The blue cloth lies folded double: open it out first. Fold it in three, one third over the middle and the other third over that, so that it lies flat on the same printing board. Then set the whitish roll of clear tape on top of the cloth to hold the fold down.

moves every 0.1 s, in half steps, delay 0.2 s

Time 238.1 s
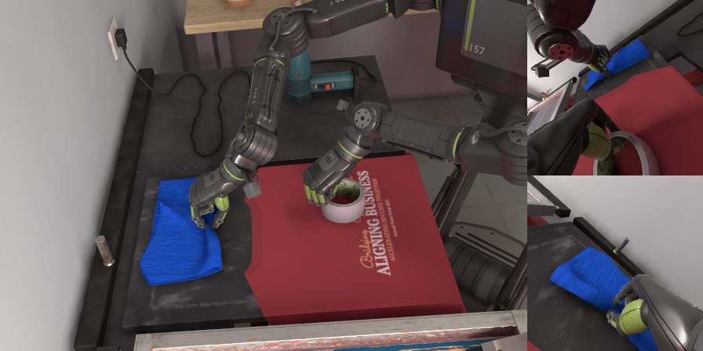C541 R452729470493600499401492488000t516540622i516558625m506545562r490543556l478541551e498660547 L511725482500600500595499531000t515466624i517448626m506456567r490460559l479461554e595665442

R529496498 L551468486
R544490496501500498500 L571480480m500499498r500499499l500499499
R553488494502500496500 L580490479
R556490493502500496500 L579496481
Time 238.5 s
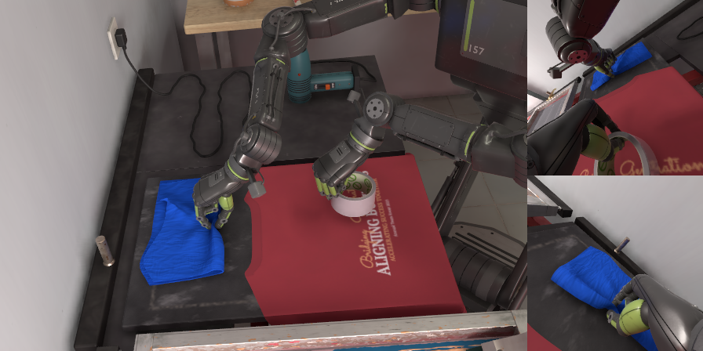C541 R457728470493600499401493488000t516540622i516558625m506545562r490543556l478541551e497660548 L521718479500600500595500531000t515466624i517448626m506456563r490459557l478460552e602663434

R554494492502500496500i502488496 L576500482r499499499l500499499
R552496493500500496500e501496487 L567508484
R553496494500500496500 L552520487
R553496494 L533528491
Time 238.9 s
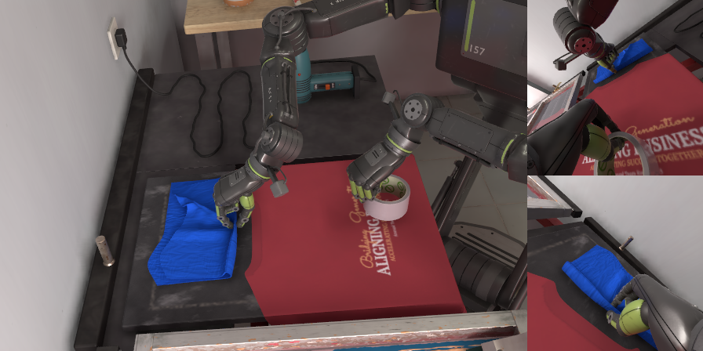C541 R467727469495600500401495488000t516539623i516557625m506545562r490543556l478541551e497660547 L535718475500600500595500531000t515466624i517448626m506455563r490458556l478459551e611662427

R551500495 L514528498
R546500495 L504520500
R542500495
R530498496
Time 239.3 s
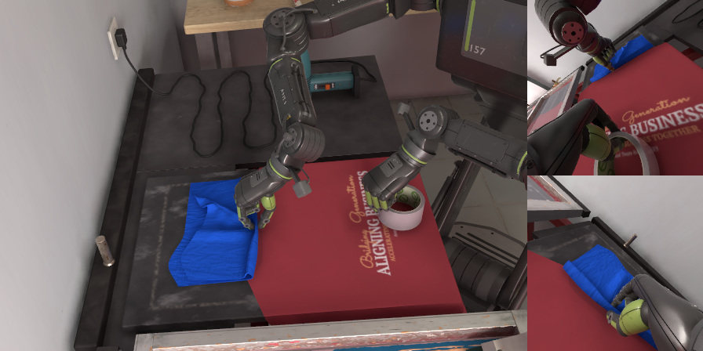C541 R478727467497600500401497488000t516539623i516557625m506545562r490543556l478541551e498660546 L541724473500600500595500531000t515466624i517448626m506455563r490458556l478459551e616665424

hold
R504498500
hold
hold
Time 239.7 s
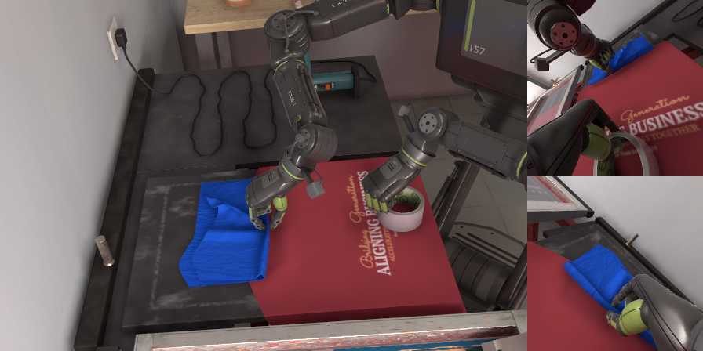C541 R483727466497600500401497488000t516539623i516557625m506545562r490543556l478541551e498661545 L541725473500600500595500531000t515466624i517448626m506455563r490458556l478459551e617666424

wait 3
Rt500507498i502490497m500500501 Lt502483494i503516493r500499500
Rt499498500i500500499m500499505r500498503l500499501 Lt500498500i500502500r500499500
Rt499486501i499512500m500499510r500498507l501498506 Lt500502500i500498500r500501500
Rt499482501i499517501m500499507r500498506l501498505 Lt500504500i500497500r500501500
Rt499484501i499516501 Lt500508499i498485500m500501502r500501502l500501501
Rm500500502r500500502l500500502 Lt501513499i498477498m500501506r500500504l500501503
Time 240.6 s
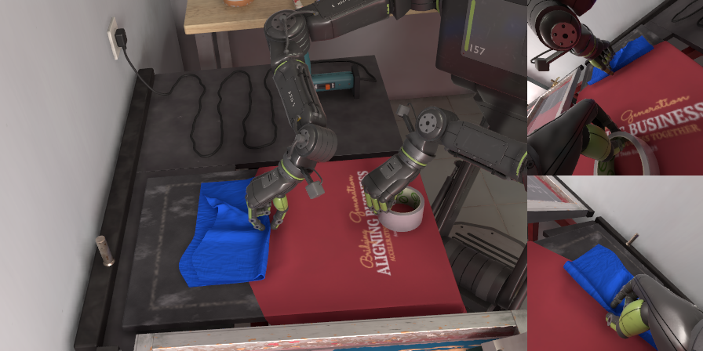C541 R483727466497600500401497488012t515528624i516567625m506543570r490541562l479539555e498661545 L541725473500600500595500531003t514470625i517448626m506455563r490458556l478459551e617666424

Ri500502500m500500504r500500502l500500502 Lt501509500i499482498r500501504l501502507
Rt500499500r500500502 Lt501501500i500493499m500500503r500501506
Rr500500502l500500502 Lt500497500i500501500m500500506l501500503
Lt500496500i500503501r500500504l500500502
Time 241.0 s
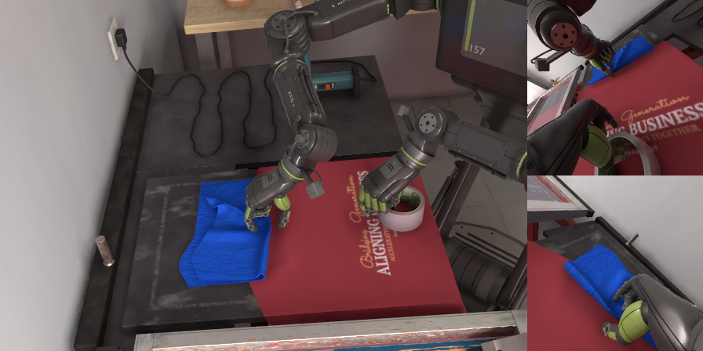C541 R483727466497600500401497488025t515519624i515574625m506543574r490541564l479539558e498661545 L541725473500600500595499531023t515480624i515428625m506456568r490459561l479461556e617666424

Rr500499501 Lm500500502r500500502l500500502
Rr500499501 Lm500500502r500500502
R500496500l501500501
R498496499 L502496501
R496492498 L502490501
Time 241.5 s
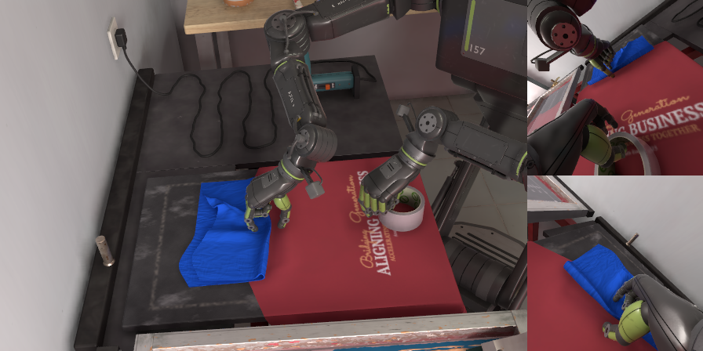C541 R483727466497600500401497488025t515519624i515574625m506543575r490540566l478539559e498661545 L541725473500600500595499531017t515476624i515430626m506457572r490460565l478461559e617666424

R494484495 L502478501
R488470492 L504466500
R484454492 L503452499e500482496
R477454503500496500500 L501444494499504502500
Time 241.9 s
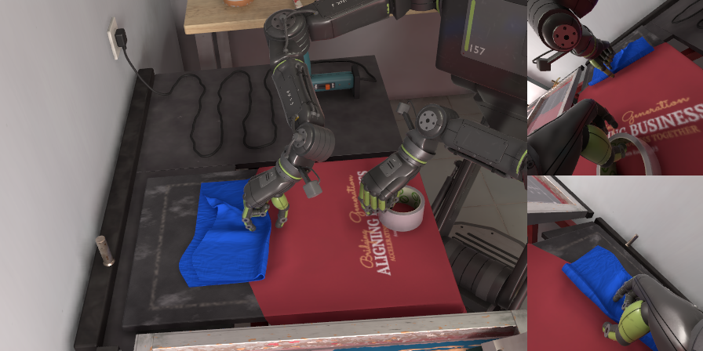C541 R481725466497600500401497488025t515519624i515574625m506543575r490540566l479539560e498660544 L541722473500600500595499531017t515476624i515430626m506457574r490460566l478461559e616664424

R471472524501484498500 L498442479501512503500
R467486542501472498500e484482563 L495450458501516503500t500510500i500490500
R465490548500468500500e486484573 L490466436499518502500
R467490549500470500500e491486573 L489484424499516502500
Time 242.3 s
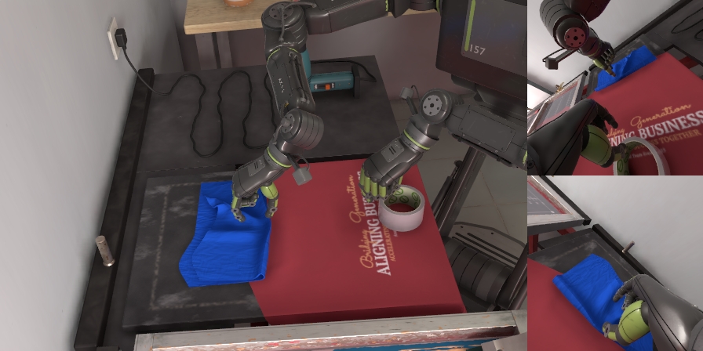C541 R475718468498600500402498479025t515519624i515574625m506543575r490540566l479539560e496655553 L540710470499600500597501525017t515476624i515430626m506457574r490460566l478461559e620657420

R464490549501470498500 L488488420499516502500
R464492549501470498500 L490490425499516502500
R464496549499470497500 L490492436501512503500
R465500548499470497500 L492494446501510503500
